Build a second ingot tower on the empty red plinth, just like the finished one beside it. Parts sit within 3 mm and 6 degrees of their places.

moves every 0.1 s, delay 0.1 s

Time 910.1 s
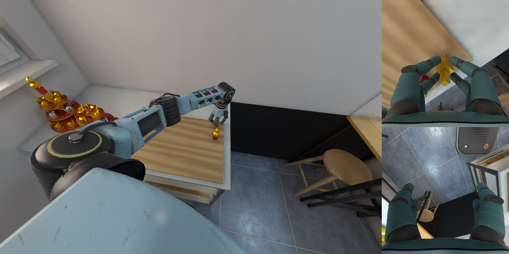C552 R611585226500600501419500559112t519434631i519566631m481566631r481434631e603560156 L540647371500600499583501555012t518514630i519486630m481485630r481516630e478579327 E536552

Lt500502501i500496501m500497501r500502501
hold
hold
Li500498501
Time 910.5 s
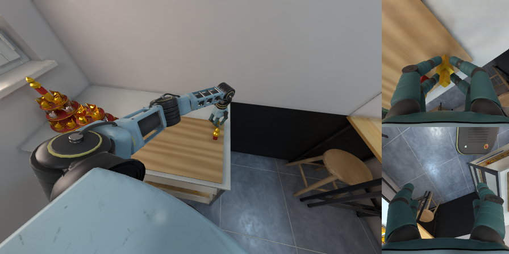C552 R611585226500600501419500559112t519434631i519566631m481566631r481434631e603560156 L540647371500600500583500555013t518515631i519485630m481485631r481515630e478579327 E536552

hold
L498499500
L497499500
hold
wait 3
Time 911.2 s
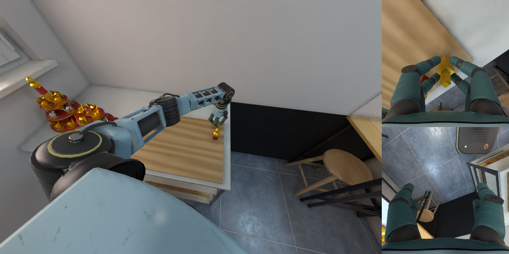C552 R611585226500600501419500559112t519434631i519566631m481566631r481434631e603560156 L539647371500600500583500555014t518515631i519484631m481485631r481515631e478580327 E536552

Lt500495500i500505500m500504500r500496500
hold
Lt500495500i500505500m500504500
Lt500495500i500505500m500504500r500496500
Lt500495500i500505500m500504500r500496500
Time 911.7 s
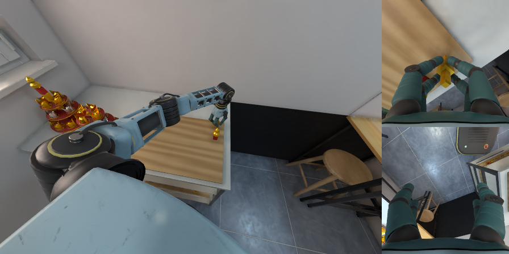C552 R611585226500600501419500559112t519434631i519566631m481566631r481434631e603560156 L539647371500600500583500555004t518510631i519489631m481488631r481512631e478580327 E536552

Lt500495500i500505500m500504500r500496500
L498495499t500499500i500505500m500505500r500496500
L498487499t500497499i500504498m500504499r500497499
L490479499t500497498i500504497m500504498r500497498
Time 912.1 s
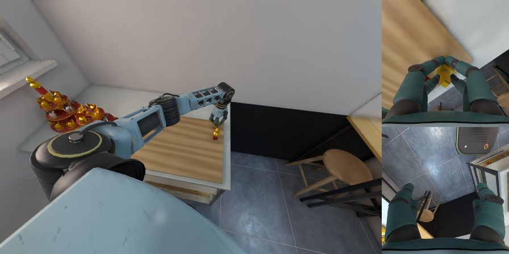C552 R611585226500600501419500559112t519434631i519566631m481566631r481434631e603560156 L539647371500600500583500555000t518507632i519492632m481491632r481509631e478579327 E536552

L477473498m500503498
L460471497
L445471496500500500500t500498499
L436473496
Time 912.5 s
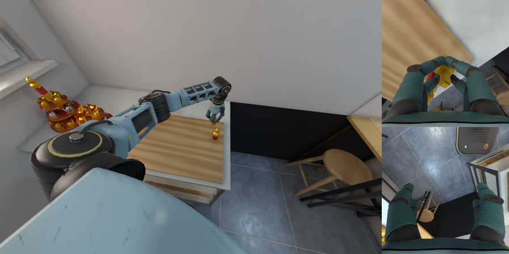C552 R611585226500600501419499559112t519434631i519566631m481566631r481434631e603560156 L532639370500600500583500555000t518506631i519492631m481491631r481509630e468579330 E536552

L431475496
L430476496
L429478496
L430478495
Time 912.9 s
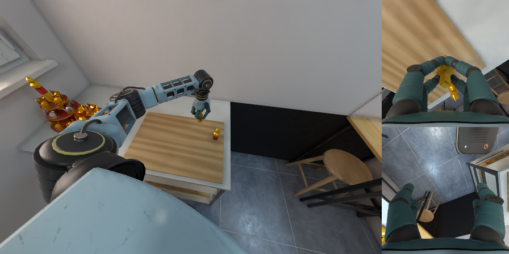C552 R611585226500600501419499559112t519434631i519566631m481566631r481434631e603560156 L511630369501600501583499555000t518506631i519493631m481491631r481509630e446577332 E536552

L430478495
L429478495
L429477496
L429477496
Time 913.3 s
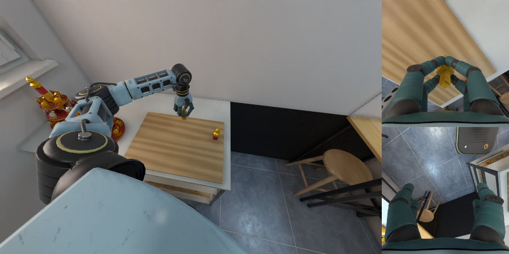C552 R611585226500600501419500559112t519434631i519566631m481566631r481434631e604560156 L488624368501600501583499555000t518506631i519493630m481491631r481509630e426570328 E536552

L430477496
L430478495
L430477495
L430477495
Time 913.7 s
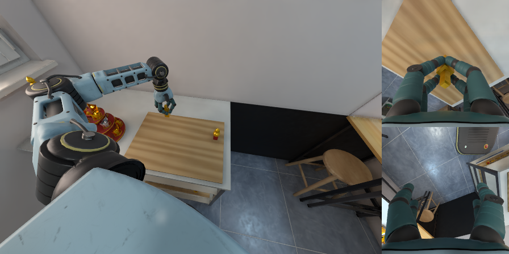C552 R611585226500600501419500559112t519434631i519566631m481566631r481434631e604560156 L466617367500600501583499555000t518506631i519493630m481491631r481509630e409559319 E536552

L430477496
L430477496
L430477496
L430477496500499501500
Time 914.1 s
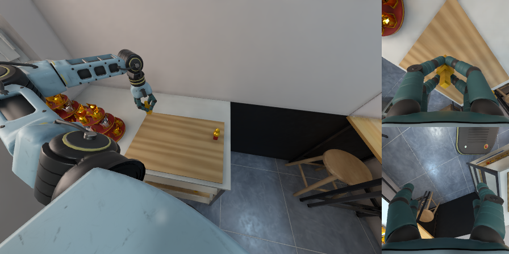C552 R611585226500600501419500559112t519434631i519566631m481566631r481434631e604560156 L444609366500600500583500555000t518506631i519493630m481491631r481509630e399544307 E536552

L430478495
L431477495
L431477495
L431477495i500503499m500504498
